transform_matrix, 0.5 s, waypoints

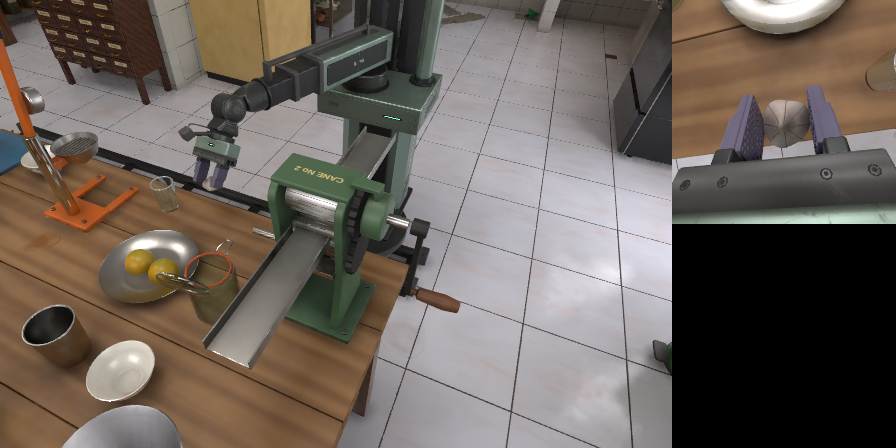R 672 -171 119, 66 -2 -75, -3 -100 0, 41. Base. Camera 1282 439 755, -66 -29 -70, -41 91 2
matrix: 0.753 -0.027 0.657 0.672 -0.021 -1.000 -0.017 -0.171 0.657 -0.001 -0.753 0.119; gripper: 0.041
base: 0.000 0.000 0.000

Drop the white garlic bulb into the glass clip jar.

matrix: 0.766 -0.027 0.642 0.672 -0.022 -1.000 -0.016 -0.171 0.642 -0.002 -0.766 0.153; gripper: 0.037
